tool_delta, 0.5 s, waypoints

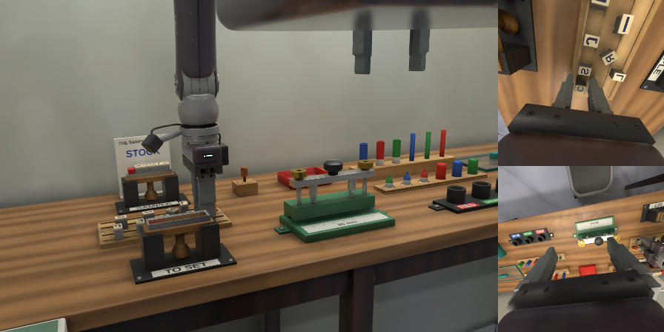R 223 27 718, 0 100 0, -93 0 -36, 94. L -90 271 762, 0 100 1, -35 -1 94, 30. Base. Camera 309, -1 25 97, 100 3 0

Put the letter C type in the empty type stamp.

R500500500 L500500503500500500470 B500500500
